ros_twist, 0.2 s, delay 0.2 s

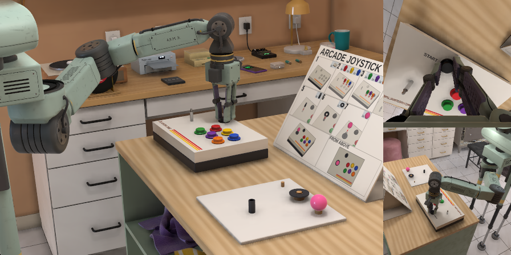R 755 88 82, 0 0 -100, 47 -88 0, 23. Base. Camera -42 -1439 602, 39 87 -31, 90 -43 -5

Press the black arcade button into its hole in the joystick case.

twist: {linear: {x: 0.000, y: 0.000, z: 0.000}, angular: {x: 0.00, y: 0.00, z: 0.00}}
gripper: {position: 0.038}
cmd_vel: {linear: {x: 0.000, y: 0.000}, angular: {z: 0.00}}
